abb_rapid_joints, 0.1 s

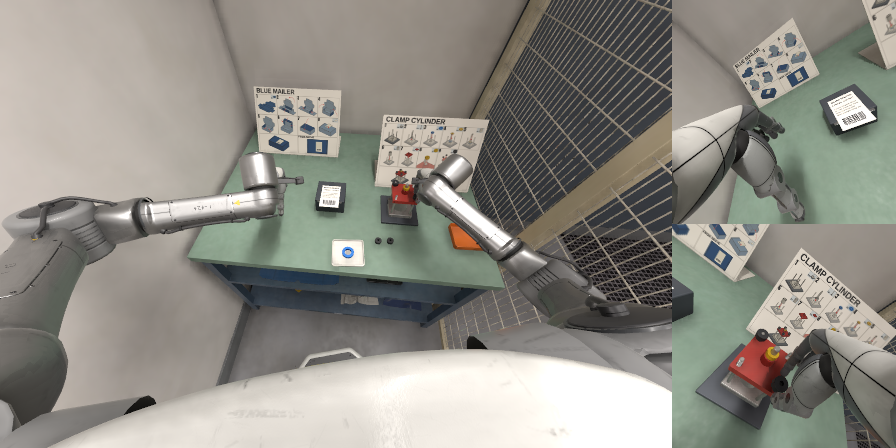R joints 17 44 -24 104 22 -72 48, 637 -396 143, -1 2 -100, 97 -24 -1, 16, tips 15 29 134, 17 74 135, 7 47 72, -11 45 64. L joints 59 42 -77 111 29 -79 88, 643 81 209, 0 0 -100, -100 0 0, 104, tips 9 10 133, 25 -112 135, 6 -113 135, -11 -113 131. Torso joints 867. Base. Camera 127 -13 755, 57 -9 -82, -16 -99 0
T_ROB_R: MoveAbsJ [17.1,44.2,-23.7,103.7,22.0,-72.4,48.0], vmax, fine, tool0;
T_ROB_R: g_MoveTo 15.7;
T_ROB_R: Set_thumb [15.0,28.6,133.9];
T_ROB_R: Set_index [16.5,73.7,135.4];
T_ROB_R: Set_middle [7.4,47.3,71.9];
T_ROB_R: Set_ring [-10.7,44.5,63.6];
T_ROB_L: MoveAbsJ [59.0,41.6,-76.5,111.5,28.7,-79.0,87.8], vmax, fine, tool0;
T_ROB_L: g_MoveTo 103.7;
T_ROB_L: Set_thumb [8.8,9.9,133.1];
T_ROB_L: Set_index [24.9,-112.5,134.8];
T_ROB_L: Set_middle [6.5,-112.5,135.3];
T_ROB_L: Set_ring [-11.4,-113.2,131.3];
Set_torso [866.5];
Set_base [0.0,0.0,0.0];

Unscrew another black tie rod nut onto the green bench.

T_ROB_R: MoveAbsJ [20.2,34.3,-22.9,99.6,4.9,-90.3,69.6], vmax, fine, tool0;
T_ROB_R: g_MoveTo 11.5;
T_ROB_R: Set_thumb [16.0,31.6,133.9];
T_ROB_R: Set_index [16.5,69.7,135.4];
T_ROB_R: Set_middle [6.4,47.4,80.7];
T_ROB_R: Set_ring [-10.7,43.6,71.5];
